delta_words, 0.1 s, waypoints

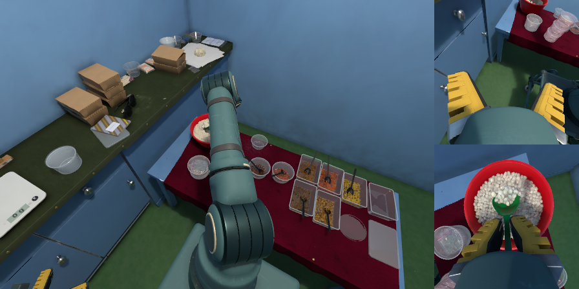R 1 727 762, -36 89 27, 59 -1 81, 9. L -426 669 42, 22 59 78, 96 -2 -26, 87. Camera 916, 0 78 63, 100 0 0

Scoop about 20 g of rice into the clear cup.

R right 4 down 3 near 3 tipright 1 close 5 L right 0 open 1
